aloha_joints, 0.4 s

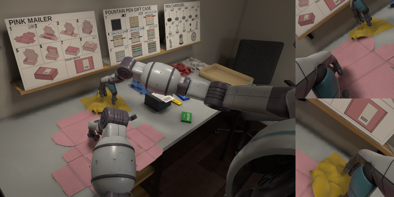R joints 81 22 -51 62 33 -63 32, 982 -168 64, 1 -1 -100, 100 -1 1, 70, tips 21 13 153, 29 103 155, 6 103 155. L joints 50 16 -33 103 7 -84 35, 754 60 26, 4 0 -100, -100 1 -4, 28, tips 25 -25 133, 25 -92 135, 8 -54 93. Torso joints 476. Base. Camera 109 525 763, 55 -65 -52, -72 -69 10
[0.880, 0.287, -0.573, 1.799, 0.126, -1.461, 0.603, 0.24, 0.025, -0.025, 0.133, 0.025, -0.092, 0.135, 0.008, -0.054, 0.093, 1.419, 0.384, -0.883, 1.083, 0.571, -1.105, 0.550, 0.59, 0.021, 0.013, 0.153, 0.029, 0.103, 0.155, 0.006, 0.103, 0.155, 0.476, 0.000, 0.000, 0.000]

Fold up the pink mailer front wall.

[0.853, 0.289, -0.578, 1.771, 0.114, -1.401, 0.603, 0.24, 0.025, -0.025, 0.133, 0.024, -0.092, 0.135, 0.008, -0.054, 0.094, 1.405, 0.346, -0.887, 0.994, 0.552, -1.045, 0.538, 0.59, 0.021, 0.012, 0.153, 0.029, 0.103, 0.155, 0.006, 0.103, 0.155, 0.476, 0.000, 0.000, 0.000]
